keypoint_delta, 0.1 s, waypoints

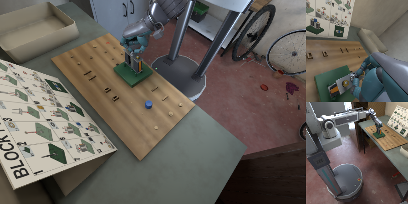R -37 393 452, 0 100 -1, -98 0 22, 0, tips 18 36 105, 19 59 104, 7 33 70, -8 29 64, -17 31 56. Base. Camera 1325, 9 86 50, 99 -11 0

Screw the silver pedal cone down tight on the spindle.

R499500500501500500502500501t500498500i500501500m500500501r500500500l500500500 B500500500
